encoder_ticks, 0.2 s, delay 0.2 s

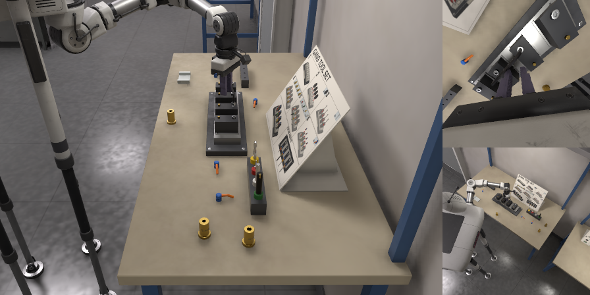R joints -16 105 94 100 76 83 -26, 664 -291 992, 0 0 -100, -84 -54 -1, 19. Torso joints 677. Base. Camera 122 -1378 1610, 35 74 -57, 90 -44 0
1871,3243,3121,3185,2914,2997,1756,19,677,0,0,2048

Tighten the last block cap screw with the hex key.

2006,3223,3149,2982,2910,3020,1754,19,677,0,0,2048
